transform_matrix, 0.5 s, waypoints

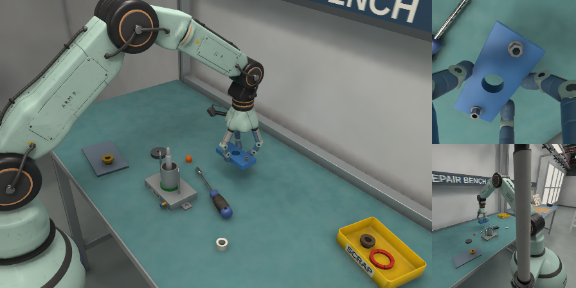R 560 -79 955, 1 0 -100, 100 -3 1, 51, tips 0 -46 147, 20 18 144, -21 18 144. Base. Camera -123 -710 1591, 57 61 -55, 74 -67 3
matrix: 0.034 0.999 0.006 0.560 0.999 -0.034 0.000 -0.079 0.000 0.006 -1.000 0.955; gripper: 0.051; thumb: 0.000 -0.046 0.147; index: 0.020 0.018 0.144; middle: -0.021 0.018 0.144
base: 0.000 0.000 0.000

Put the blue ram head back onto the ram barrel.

matrix: 0.033 0.999 -0.001 0.491 0.999 -0.033 0.001 -0.051 0.001 -0.001 -1.000 1.004; gripper: 0.036; thumb: 0.000 -0.015 0.138; index: 0.021 -0.004 0.140; middle: -0.020 -0.004 0.139
